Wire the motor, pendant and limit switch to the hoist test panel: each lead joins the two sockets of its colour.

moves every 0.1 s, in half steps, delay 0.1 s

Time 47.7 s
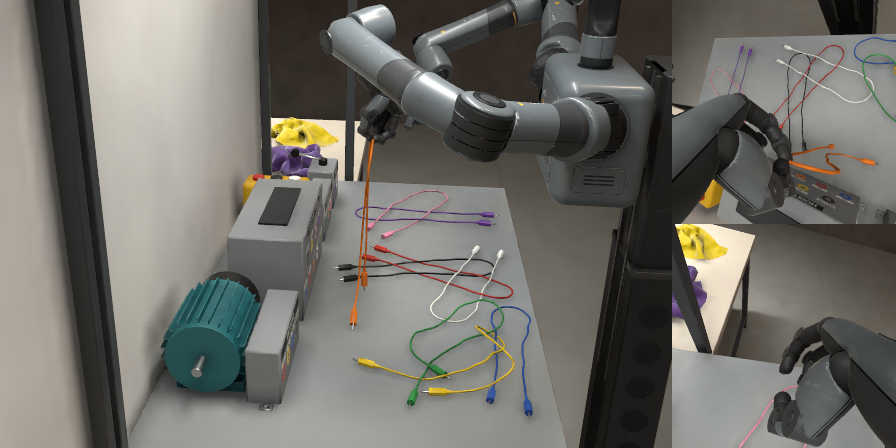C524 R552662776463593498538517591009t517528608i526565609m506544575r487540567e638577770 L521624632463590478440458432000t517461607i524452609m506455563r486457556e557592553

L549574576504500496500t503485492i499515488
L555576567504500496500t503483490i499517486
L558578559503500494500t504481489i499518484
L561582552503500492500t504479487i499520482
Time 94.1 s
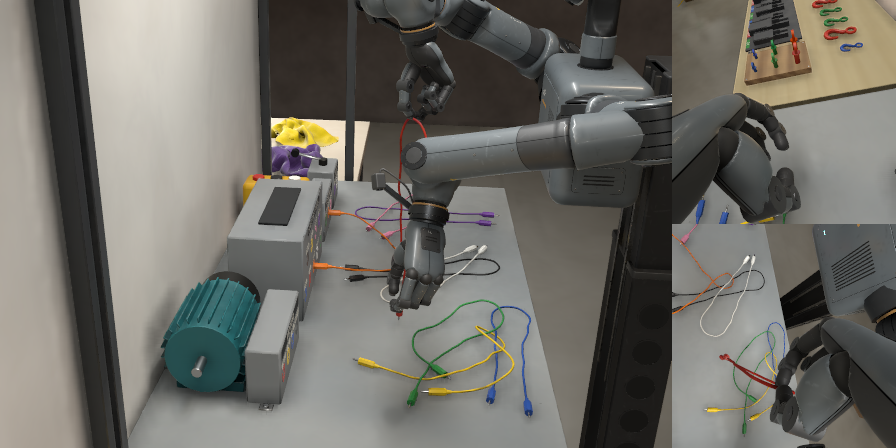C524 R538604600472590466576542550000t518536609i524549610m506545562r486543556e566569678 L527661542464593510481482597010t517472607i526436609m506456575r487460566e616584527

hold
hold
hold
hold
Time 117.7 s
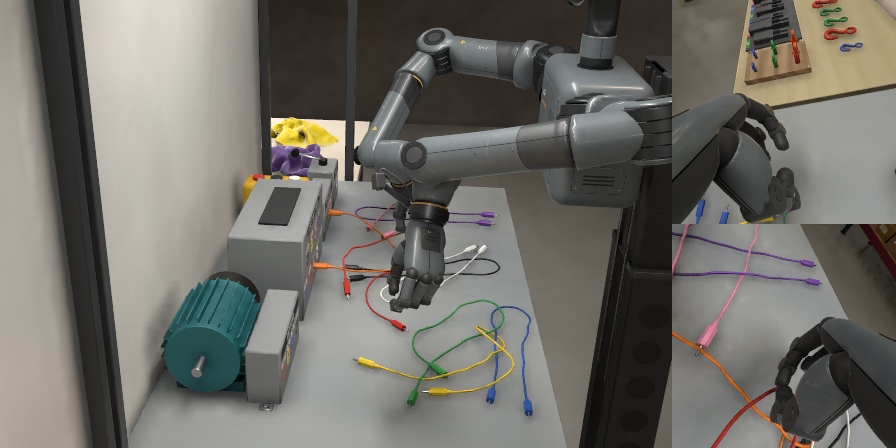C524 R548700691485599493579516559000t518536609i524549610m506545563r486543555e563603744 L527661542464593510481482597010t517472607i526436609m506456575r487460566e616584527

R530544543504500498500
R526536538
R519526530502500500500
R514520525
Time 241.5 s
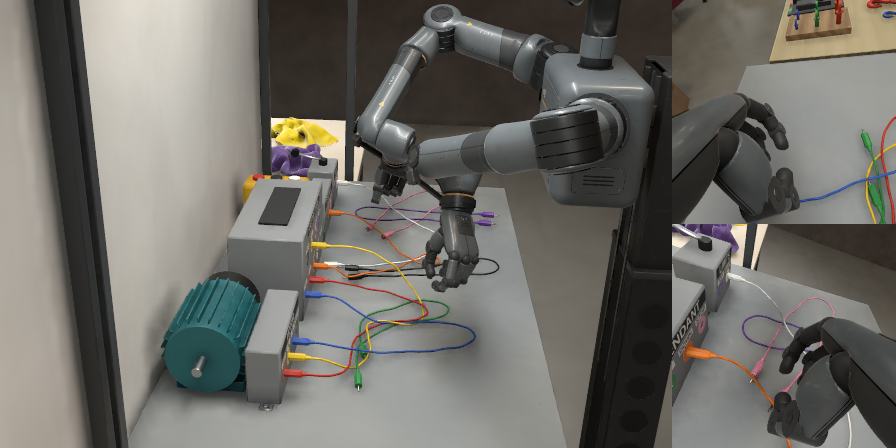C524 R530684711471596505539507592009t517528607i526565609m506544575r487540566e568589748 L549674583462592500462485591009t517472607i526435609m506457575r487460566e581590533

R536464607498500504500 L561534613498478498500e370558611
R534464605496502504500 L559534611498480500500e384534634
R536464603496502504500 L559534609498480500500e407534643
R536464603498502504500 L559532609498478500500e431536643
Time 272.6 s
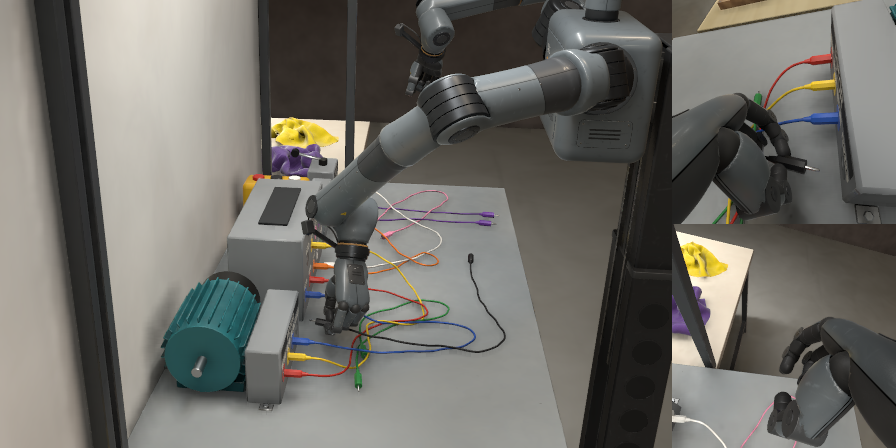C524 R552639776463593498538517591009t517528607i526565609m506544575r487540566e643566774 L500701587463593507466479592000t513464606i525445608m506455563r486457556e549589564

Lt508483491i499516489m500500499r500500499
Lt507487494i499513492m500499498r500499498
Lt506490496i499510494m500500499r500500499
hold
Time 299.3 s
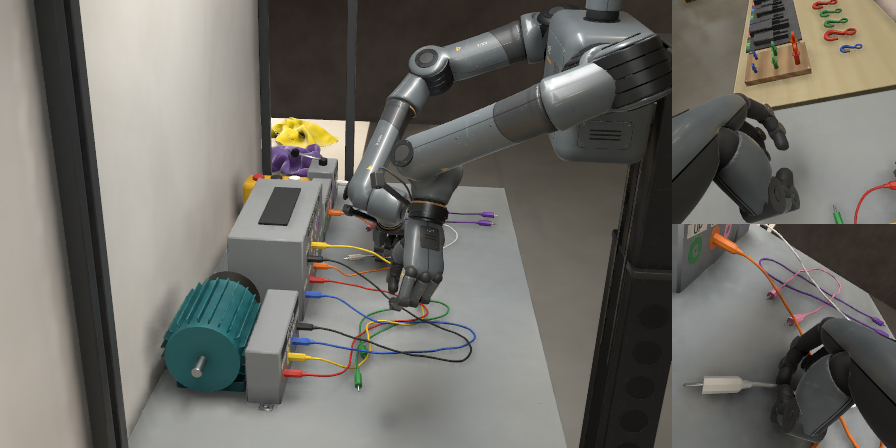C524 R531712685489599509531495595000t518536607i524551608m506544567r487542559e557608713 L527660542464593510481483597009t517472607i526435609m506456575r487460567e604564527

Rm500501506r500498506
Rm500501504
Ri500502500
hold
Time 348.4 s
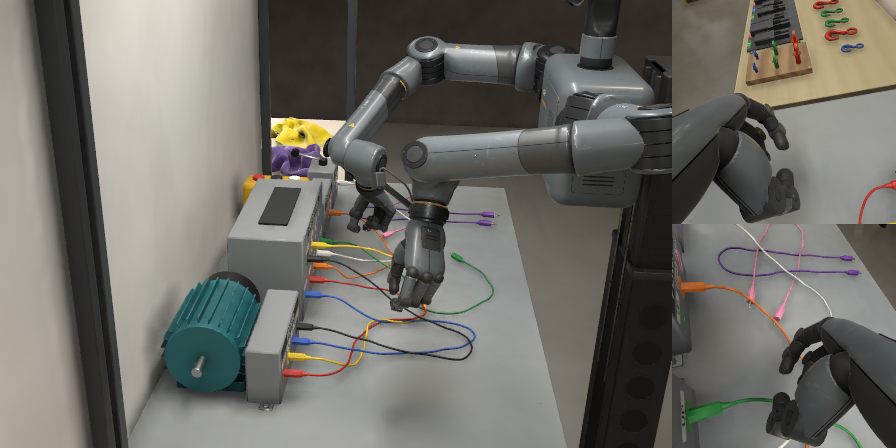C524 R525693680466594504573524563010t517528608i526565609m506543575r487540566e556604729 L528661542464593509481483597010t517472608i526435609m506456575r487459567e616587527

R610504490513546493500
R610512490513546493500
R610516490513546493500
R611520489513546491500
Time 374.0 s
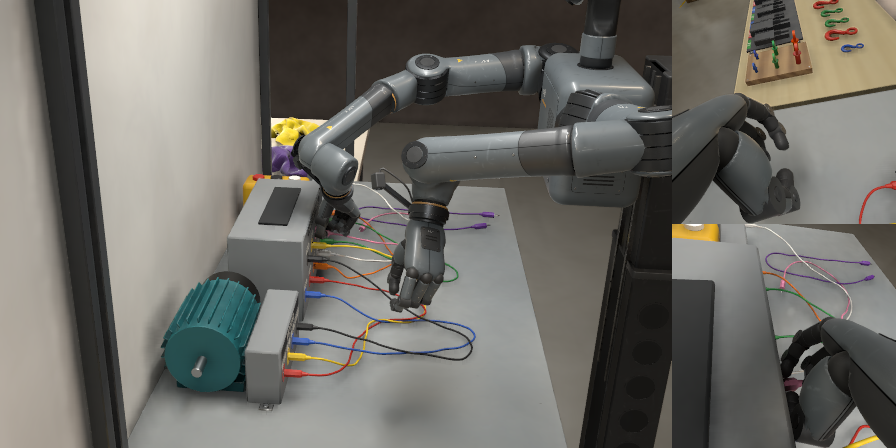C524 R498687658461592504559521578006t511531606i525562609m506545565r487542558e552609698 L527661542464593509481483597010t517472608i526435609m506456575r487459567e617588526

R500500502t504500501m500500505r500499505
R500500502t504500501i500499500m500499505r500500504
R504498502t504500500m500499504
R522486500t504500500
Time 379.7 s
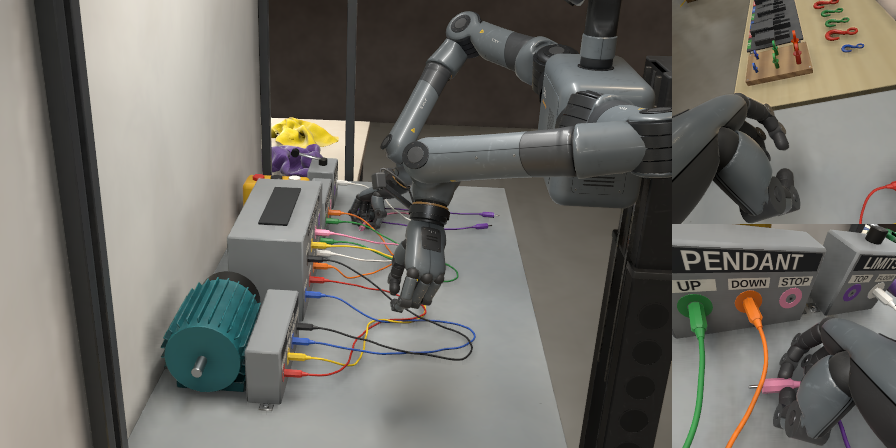C524 R522713728478593469432508573000t514535606i525555608m506544567r487540560e585597765 L528661542464593509481483597010t517472608i526435609m506456575r487459567e617588526

R518470546t507520490i498481487
R520460540500512500500t507515493i499484490m500500497r500501498e555480525 L504498500
R516454521498534498500t507511496i499488494m500501498r500501498
R518458504497550494500t506510496i499489494
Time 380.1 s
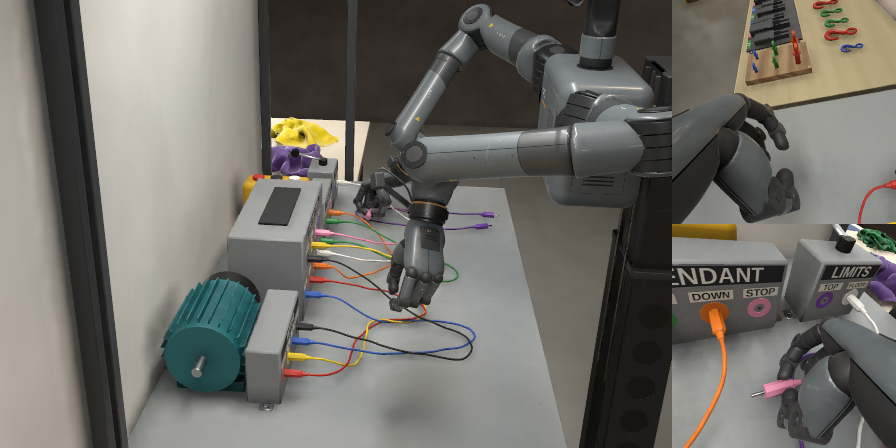C524 R525706737476592471438508578000t512535606i525554608m506544563r487542557e596592771 L528661543464593509481483597010t517472608i526435609m506456575r487459567e617589526

R520466494495558494500t507513494i499487492m500501500r500501499
R524476494495560494500t506517492i499484489r500501500
R527484493495560494500t507519490i499482487
R525486492495560494500t507521488i499480485
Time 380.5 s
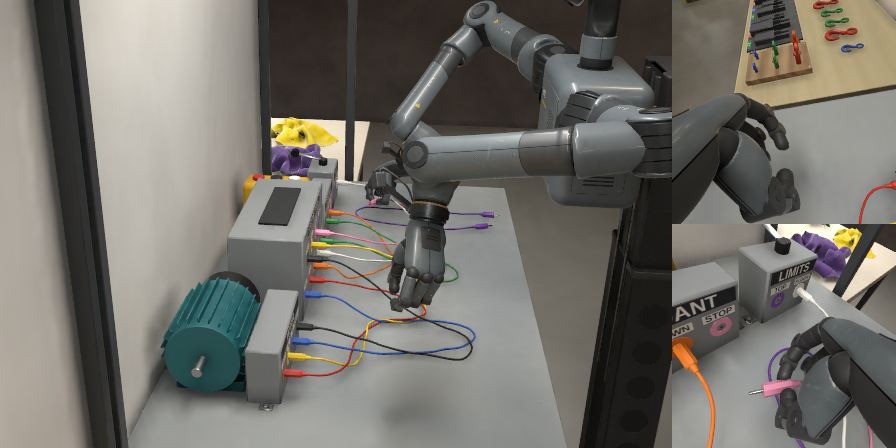C524 R529699737469593478471512595000t513534607i525555609m506545563r486543556e595591770 L528661542464593509481483597010t517472608i526435609m506456575r487459567e617589526

R515486493494562497500t508523487i499479484
R499490494494562497500t508524486i498478483e462506482
R480498496494560499500e453512474
R462504498494556499500
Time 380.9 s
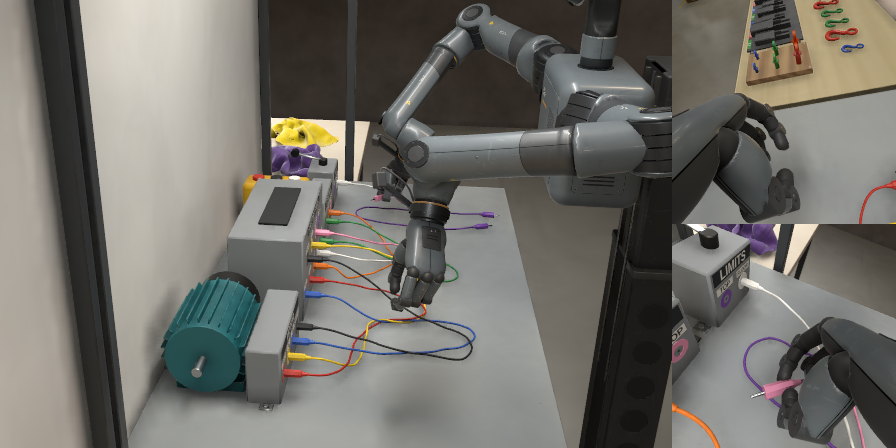C524 R532696736464593490517517597000t512536606i525554609m506545563r486543556e589593767 L528661542464593509481483597010t517472608i526435609m506456575r487459567e617588526

R450510501496548498500 L498500500
R440514504496534500500
R440522506498516500500
R448522505
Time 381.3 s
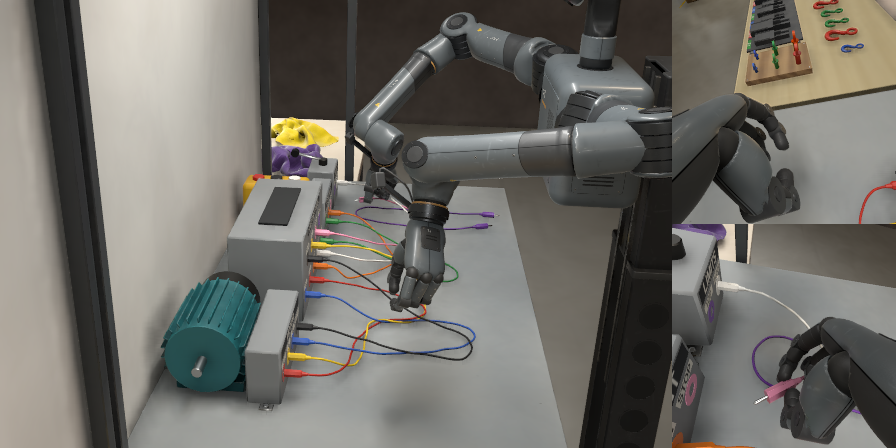C524 R520699736463593500551520584000t510537606i525553609m506545563r486543556e577599760 L527661542464593509481483597010t517472608i526435609m506456575r487459567e617588526

R466522503
R482516502t511523487i498478483
Rt511522488i498479484
Rt511518491i499482487
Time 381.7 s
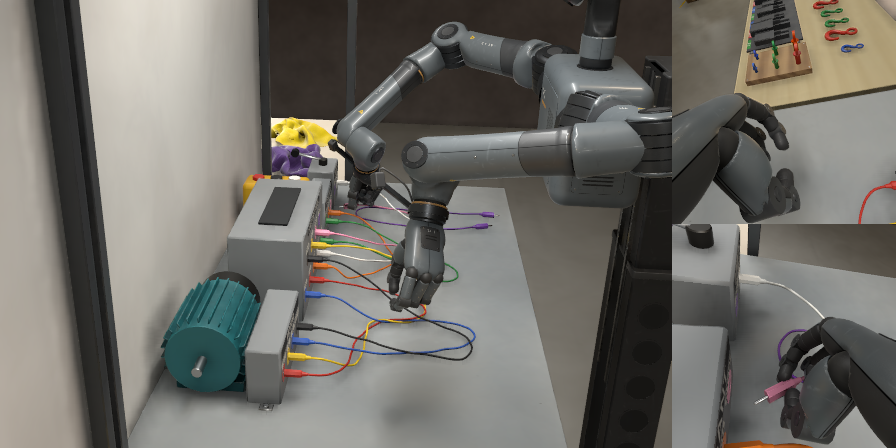C524 R514703737463593500551520584000t509537606i525553609m506545563r486543556e574602757 L527661542464593509481483597010t517472608i526435609m506456575r487459567e617588526

Rt510514494i499485490m500501499r500501499
R500500500t509511496i499488493
hold
Rt509512495m500499501r500499500
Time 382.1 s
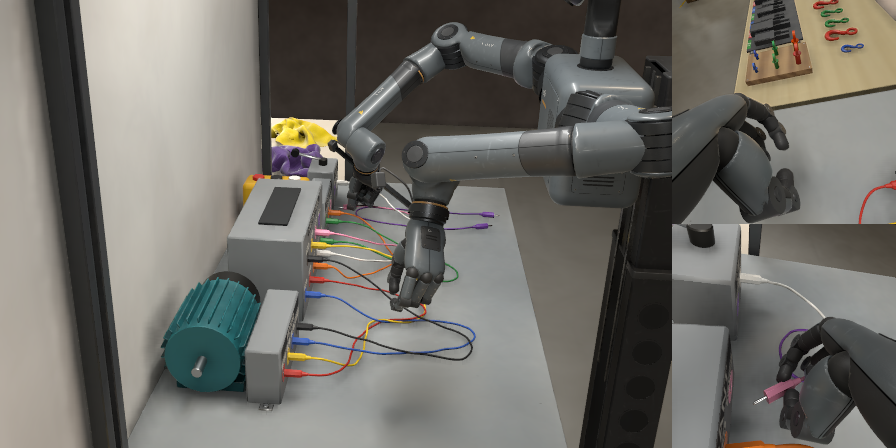C524 R514703737463593500551520584000t510536607i524553609m506546562r486544555e574602757 L528661542464593509481483597010t517472608i526435609m506456575r487459567e617588526

hold
hold
hold
hold
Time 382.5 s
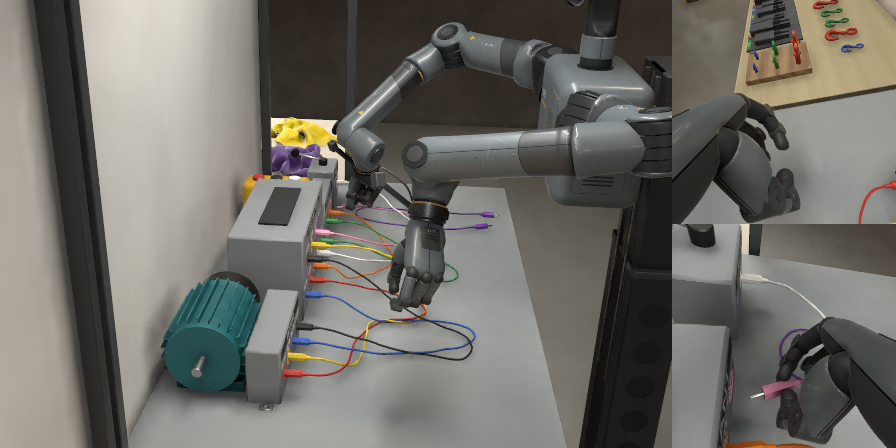C524 R513703737463593500551520584000t512534608i525554610m506545563r486543555e574602757 L527661542464593509481483597010t517472608i526435609m506456575r487459567e617588526

R496500502500518502500
R490500503501534506500
R486500501501532506500
R484500502500522504500r500500501
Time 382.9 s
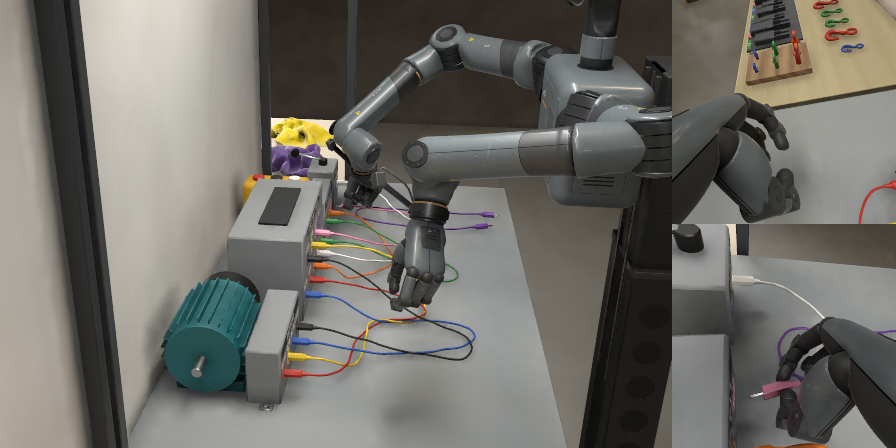C524 R513703737461592505561521577000t512534608i525554610m506545563r486543555e573604756 L528661542464593509481483597010t517472608i526435609m506456575r487459567e617588526

R486500501500512500500
R488498501500504500500t506514494
R492498501
R492500501
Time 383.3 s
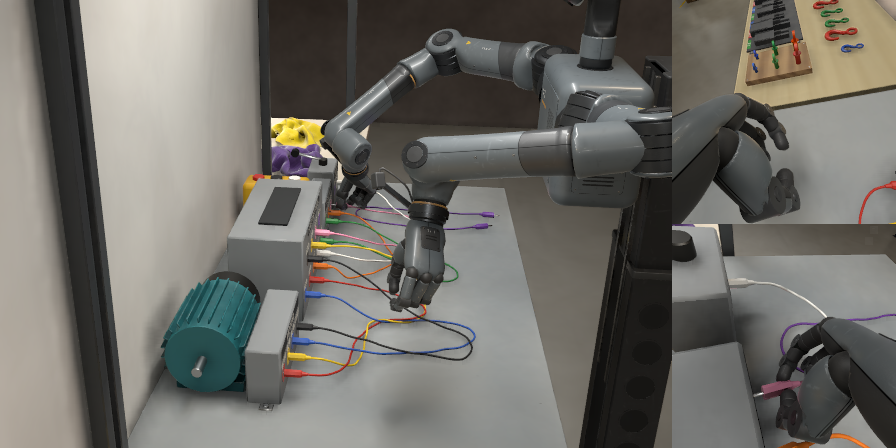C524 R509703738461592509568522570000t512534608i525554610m506545563r486543556e571606754 L527661542464593509481483597010t517472608i526435609m506456575r487459567e617588526

hold
R496500500t507515493i499486491
Rt507517491i499484489
Rt508520489i499482487
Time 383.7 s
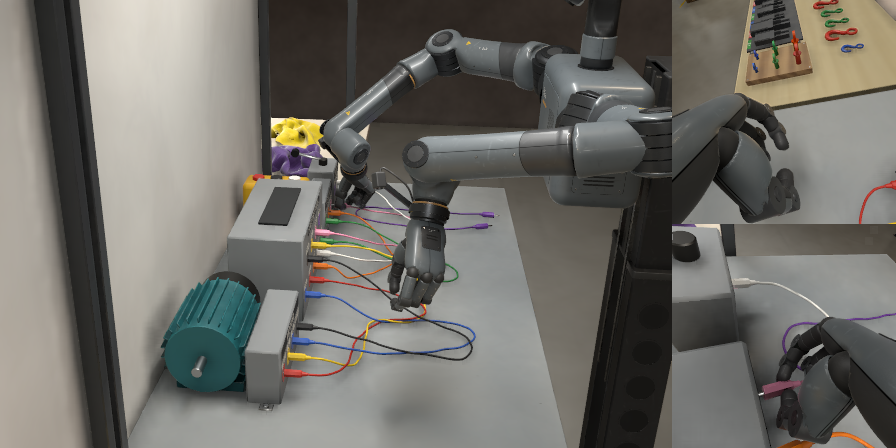C524 R509703738461591509568522570000t512534608i525554610m506545563r486543556e570606753 L528661542464593509481483597010t517472608i526435609m506456575r487459567e617588526

R498500500t508523487i498479484
R506500499t509525485i498478481
R516500498i498477481
R522500496
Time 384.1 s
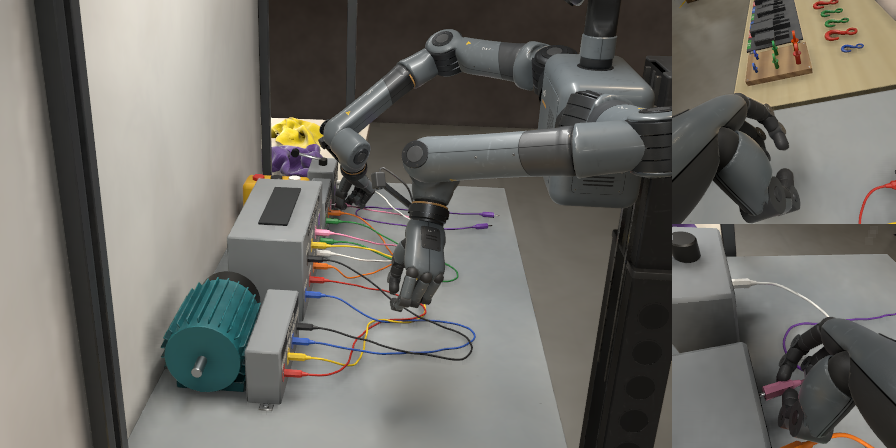C524 R509703738461591509568522570000t510537607i524553609m506545563r486543556e571605754 L527661542464593509481483597010t517472608i526435609m506456575r487459567e617588526

R522500498t511520489i499480485
R514498501t512516492i499484488m500501499r500501499
Rt511512495i499488492
R500500500t511511496
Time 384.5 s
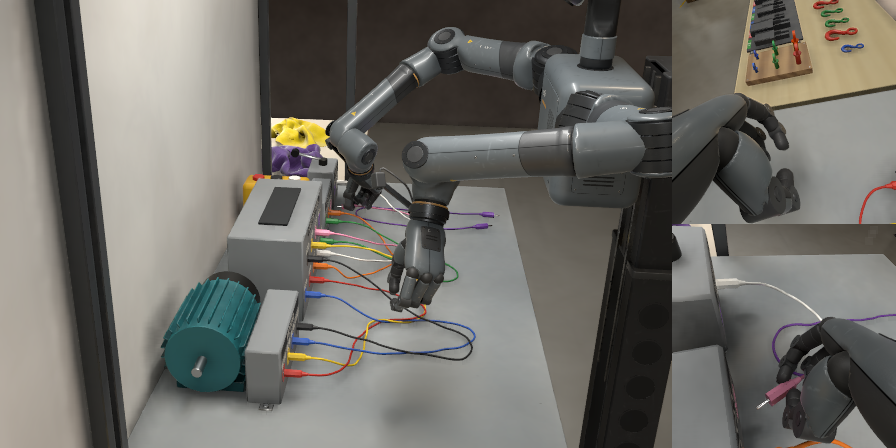C524 R513703738460591509568522570000t508537606i524552609m506545563r486543556e572605755 L528661542464593509481483597010t517472608i526435609m506456575r487459567e617588526

Rt510512495i499488492
hold
hold
Rm500499501r500499501
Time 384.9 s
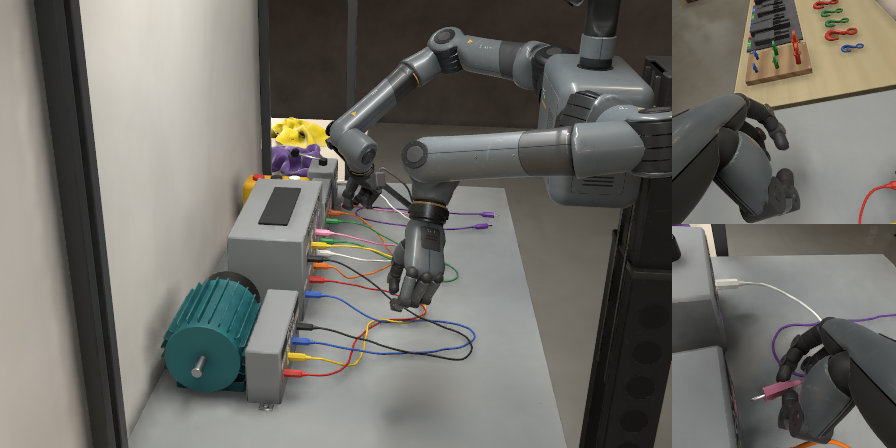C524 R513703738461591509568522570000t511535608i524553610m506546562r486544556e572605755 L527661542464593509481483597010t517472608i526435609m506456575r487459567e617588526

hold
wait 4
R496500500500502500500
R492502501500506500500
R488502501
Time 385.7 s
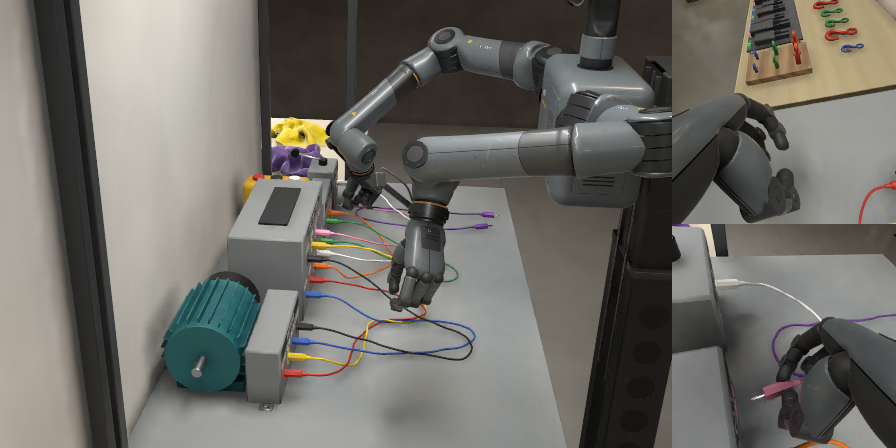C524 R513703738461591510568522570000t511535608i524553610m506545563r486543556e572605755 L528661542464593509481483597010t517472608i526435609m506456575r487459567e617588526

R486500501
R488500501500502500500
R490500501
R490500503
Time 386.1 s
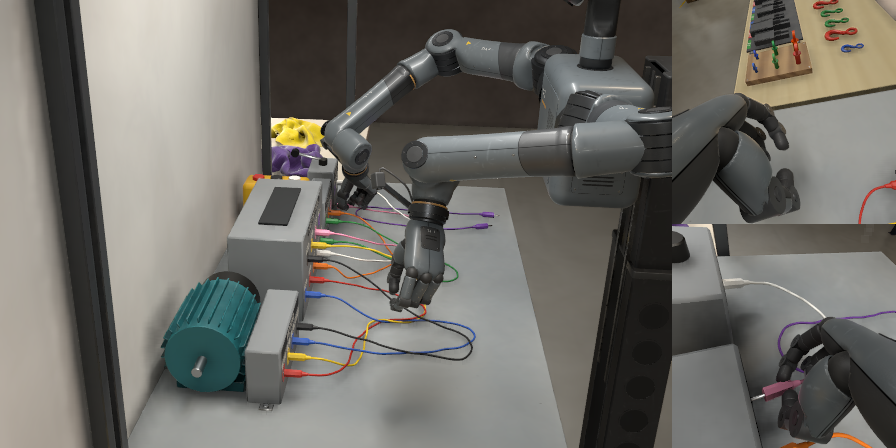C524 R510703738461591511570522568000t511535608i524553610m506545563r486543556e571606754 L527661542464593509481483597010t517472608i526435609m506456575r487459567e617588526

R492500501
R494500501
Rt508515493i499486490
Rt509517491i499484488
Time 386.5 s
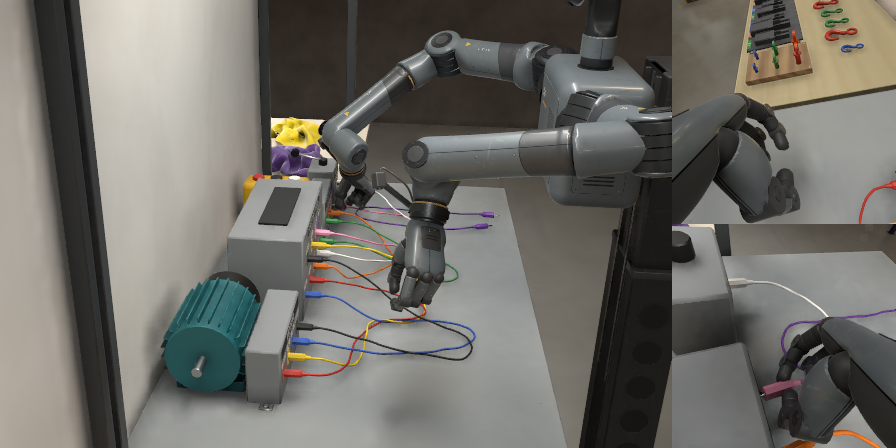C524 R509703738461591511571522567000t511535608i524554610m506545563r486543556e570607753 L528661542464593509481483597010t517472608i526435609m506456575r487459567e617588526

Rt509520490i499482487
R498500500t510523487i499479484
R506500499t510525485i498477481
R518500498t511525484i498476480
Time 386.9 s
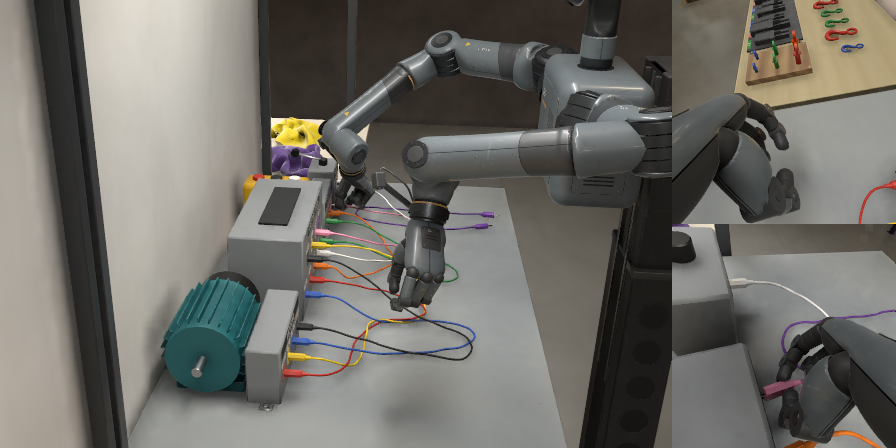C524 R509703738461591511570522567000t510536607i524553610m506545563r486543556e570606753 L528661542464593509481483597010t517472608i526435609m506456575r487459567e617588526

R536500497t510522488i498479484
R554498495t511517492i499483488m500501499r500501498
R566498494t511512495i499487492
R568500494i499488492r500501499e522480520
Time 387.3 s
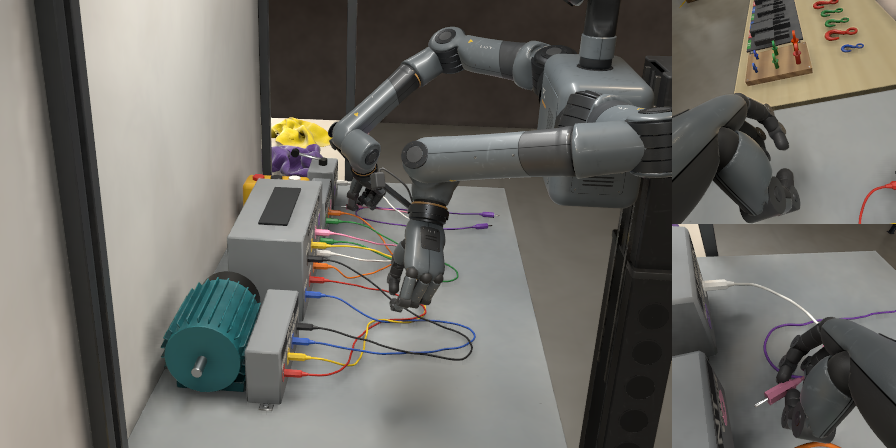C524 R517703737461591511570522568000t509537607i524553610m506545563r486543556e573605756 L527661542464593509481483597010t517472608i526435609m506456575r487459567e617588526

R542500496500500498500t511514494i499487491r500500501e511486509
R512500499t510517492i499484488m500499501 Le500496500
Rt509517492
Rt508513494i499487491
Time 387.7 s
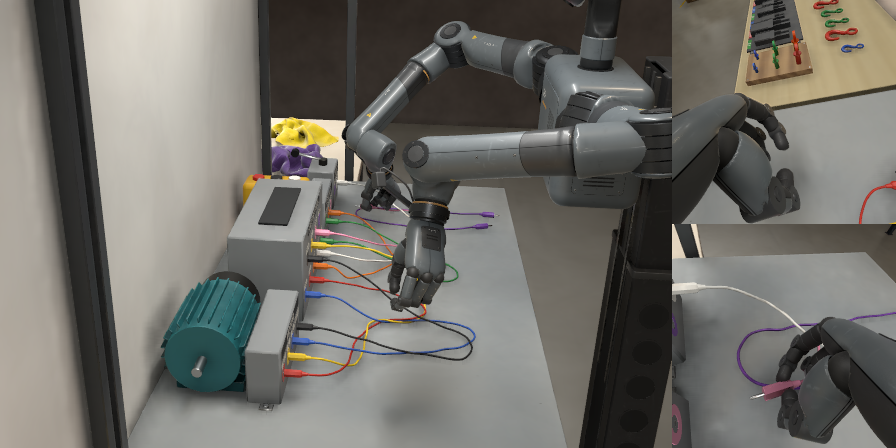C524 R525703737461592511570522568000t511535608i524553610m506545563r486543556e576602759 L528661542464593509481483597010t517472608i526435609m506456575r487459567e617589526

hold
hold
R484494500499502494500
R468492501499504490500
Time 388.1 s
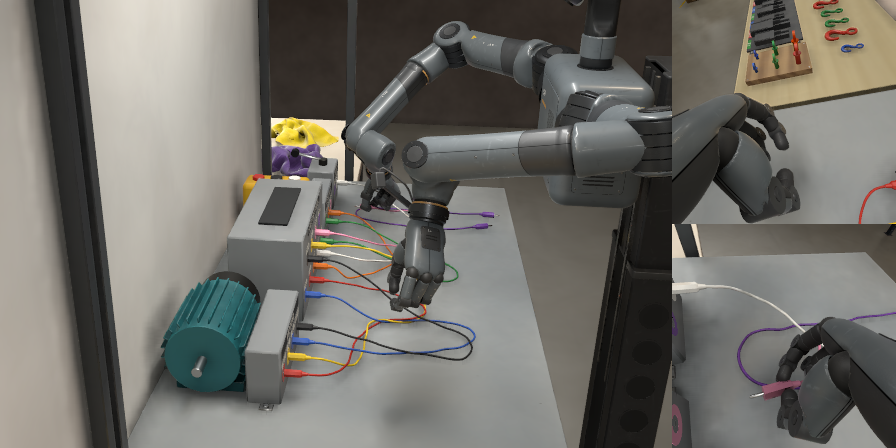C524 R525703737462592511571521567000t512535608i524554610m506545563r486544556e576602759 L528661542464593509481483597010t517472608i526435609m506456575r487459567e617588526

R456496502499502492500
R454500504
R464500503
R478498502
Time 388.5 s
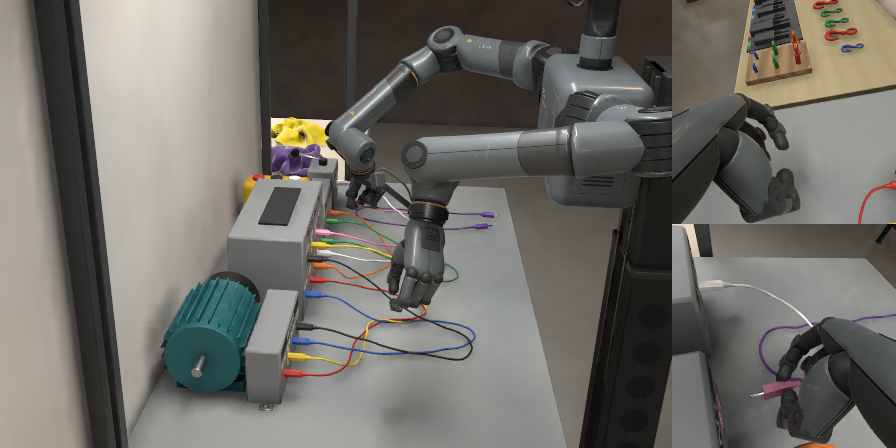C524 R515702737467594511573518566000t512535608i524554610m506545563r486544556e572604755 L527661542464593509481483597010t517472608i526435609m506456575r487459567e617588526

R490498501
hold
hold
hold
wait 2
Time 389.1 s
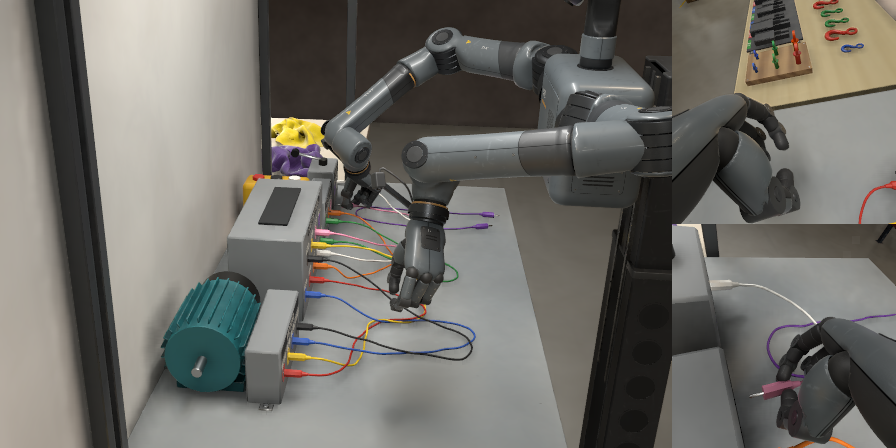C524 R513702737466594511572518566000t512535608i524554610m506545563r486544556e570605754 L527661542464593509481483597010t517472608i526435609m506456575r487459567e617588526

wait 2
R496500502500494504500
R490500503501490508500
R488500501501490508500
R488500501501492506500
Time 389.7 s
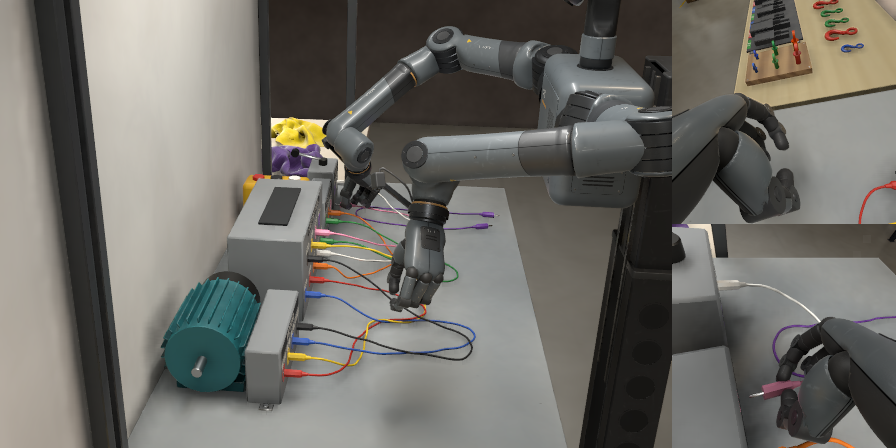C524 R512702738462592509569521570000t512535608i524554610m506545563r486544556e571604754 L527661542464593509481483597010t517472608i526435609m506456575r487459567e617588526

R488500501500496504500
R488500501
R490500501
R492500501
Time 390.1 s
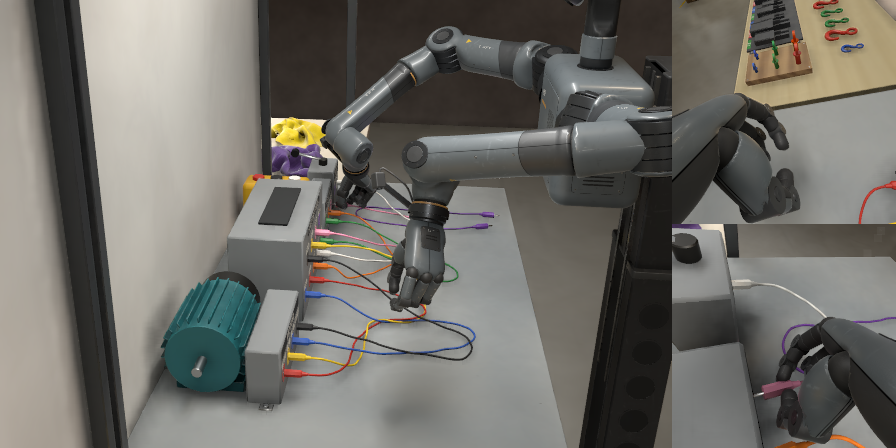C524 R509702738460591509566522572000t512535608i525554611m506545563r486544556e571604754 L527661542464593509481483597010t517472608i526435609m506456575r487459567e617588526

hold
Rt507514493i499485489
Rt507517492i499483487
Rt507519490i498481485
